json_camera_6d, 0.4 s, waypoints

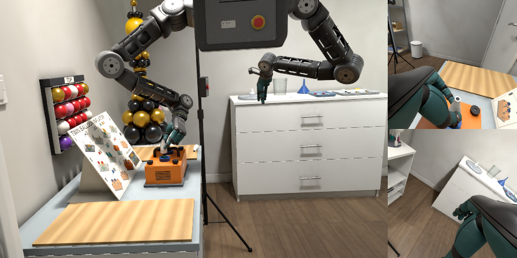R 353 -149 1596, 5 97 22, 7 -22 97, 96, tips 15 -12 123, 21 106 124, 4 106 125, -13 107 122. L -116 66 1223, -53 84 -11, -46 -18 87, 8, tips 15 -30 124, 15 -61 125, 7 -45 63, -10 -43 55. Base. Camera 476, -6 -97 -22
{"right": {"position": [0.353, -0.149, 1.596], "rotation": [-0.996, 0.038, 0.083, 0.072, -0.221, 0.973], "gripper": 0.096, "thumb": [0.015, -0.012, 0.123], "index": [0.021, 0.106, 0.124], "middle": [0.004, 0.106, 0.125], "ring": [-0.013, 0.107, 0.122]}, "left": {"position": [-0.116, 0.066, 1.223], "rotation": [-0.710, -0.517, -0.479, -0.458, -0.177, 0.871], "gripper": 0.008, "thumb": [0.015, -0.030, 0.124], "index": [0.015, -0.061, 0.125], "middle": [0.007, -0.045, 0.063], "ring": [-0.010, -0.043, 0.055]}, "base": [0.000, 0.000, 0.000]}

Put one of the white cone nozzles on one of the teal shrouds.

{"right": {"position": [0.353, -0.149, 1.597], "rotation": [-0.996, 0.038, 0.083, 0.072, -0.221, 0.973], "gripper": 0.096, "thumb": [0.015, -0.012, 0.123], "index": [0.021, 0.106, 0.124], "middle": [0.004, 0.106, 0.125], "ring": [-0.013, 0.107, 0.122]}, "left": {"position": [-0.115, 0.075, 1.226], "rotation": [-0.695, -0.539, -0.475, -0.469, -0.160, 0.868], "gripper": 0.000, "thumb": [0.017, -0.047, 0.119], "index": [0.019, -0.044, 0.119], "middle": [0.006, -0.045, 0.063], "ring": [-0.010, -0.043, 0.055]}, "base": [0.000, 0.000, 0.000]}
